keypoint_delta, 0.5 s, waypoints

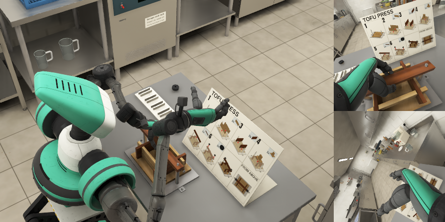R 147 889 966, 24 4 97, 93 26 -24, 96, tips 15 -12 123, 21 106 124, 4 106 125, -13 107 122, -28 104 102. L -17 1276 1085, 22 92 -33, -81 -1 -58, 29, tips 15 -22 125, 24 -65 126, 6 -66 125, -10 -43 56, -22 -42 51. Base. Camera 1409, 0 70 71, 100 -1 0

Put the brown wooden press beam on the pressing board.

R500500500 L502482510485500489515500511t501510499i500487499m500489500r500501502l501502504 B499500500
